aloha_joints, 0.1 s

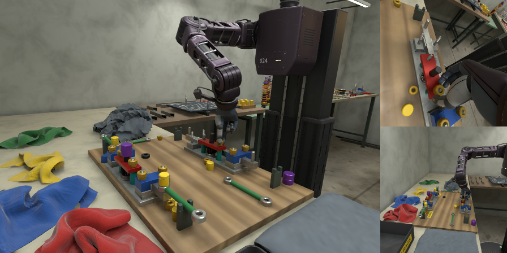R joints 89 0 -121 87 110 -77 -140, 383 36 98, 16 13 -98, -75 -62 -21, 25, tips 13 21 104, 20 58 105, 5 58 106, -8 34 56, -18 33 50. Torso joints 735. Base. Camera 879 545 319, -58 -78 -25, -81 59 3
[1.559, 0.004, -2.116, 1.521, 1.912, -1.345, -2.443, 0.31, 0.013, 0.021, 0.104, 0.020, 0.058, 0.105, 0.005, 0.058, 0.106, -0.008, 0.034, 0.056, -0.018, 0.033, 0.050, 0.735, 0.000, 0.000, 0.000]

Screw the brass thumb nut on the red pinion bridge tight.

[1.560, 0.005, -2.117, 1.525, 1.910, -1.341, -2.433, 0.29, 0.013, 0.023, 0.104, 0.020, 0.057, 0.105, 0.005, 0.055, 0.106, -0.009, 0.034, 0.055, -0.018, 0.033, 0.049, 0.735, 0.000, 0.000, 0.000]
